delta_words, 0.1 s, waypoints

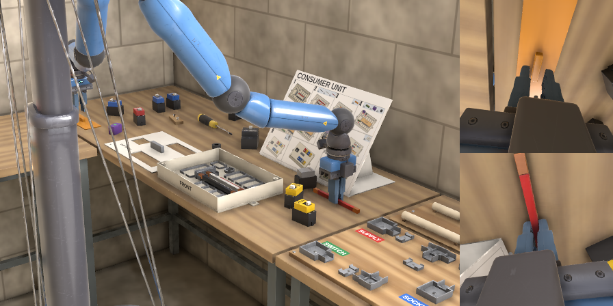R 298 833 1872, 0 100 0, -82 0 -57, 9. L -555 800 2604, 0 100 0, 80 0 60, 20. Base. Camera 850, 0 35 94, 100 0 0

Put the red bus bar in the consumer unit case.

R left 10 up 46 away 4 tipaway 0 close 9 L right 0 B500500500
